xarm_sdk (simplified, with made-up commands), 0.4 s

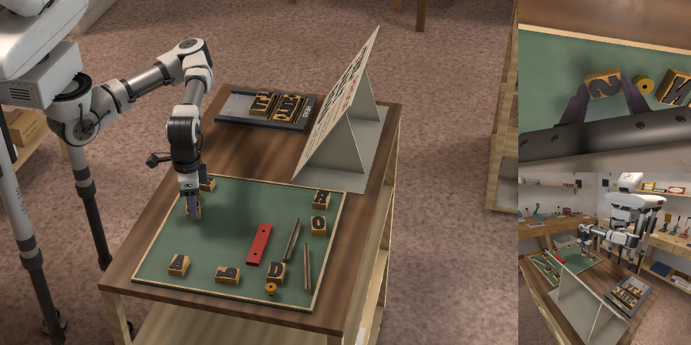R 572 -71 35, 1 0 -100, -37 93 -1, 49. Base. Camera 1181 -1363 1226, -25 75 -61, 96 28 -5
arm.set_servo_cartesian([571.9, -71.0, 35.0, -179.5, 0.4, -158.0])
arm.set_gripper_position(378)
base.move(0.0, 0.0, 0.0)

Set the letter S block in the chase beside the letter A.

arm.set_servo_cartesian([572.0, -70.6, 49.9, -179.5, 0.4, -158.0])
arm.set_gripper_position(308)
